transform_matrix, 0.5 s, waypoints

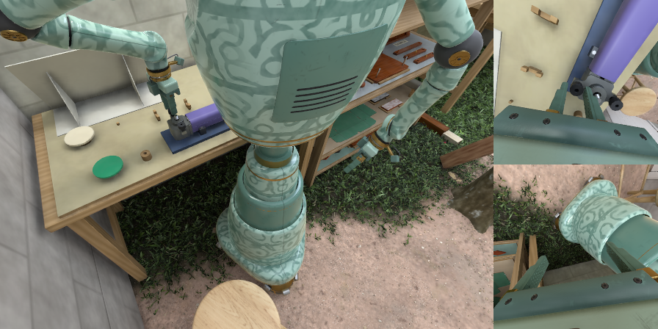R -23 -343 644, 11 44 -89, -53 78 32, 110. L 260 275 878, 1 0 -100, -92 -40 -1, 30. Base. Camera -481 254 1408, 60 -21 -77, -34 -94 -1
right matrix: -0.838 -0.533 0.113 -0.023 -0.438 0.782 0.444 -0.343 -0.325 0.323 -0.889 0.644; gripper: 0.110
left matrix: 0.402 -0.916 0.008 0.260 -0.916 -0.402 0.004 0.275 0.000 -0.008 -1.000 0.878; gripper: 0.030
base: 0.000 0.000 0.000

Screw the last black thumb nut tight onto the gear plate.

right matrix: -0.838 -0.533 0.113 -0.023 -0.438 0.782 0.444 -0.343 -0.325 0.323 -0.889 0.643
left matrix: 0.601 -0.799 0.009 0.260 -0.799 -0.601 0.007 0.275 0.000 -0.011 -1.000 0.878
base: 0.000 0.000 0.001
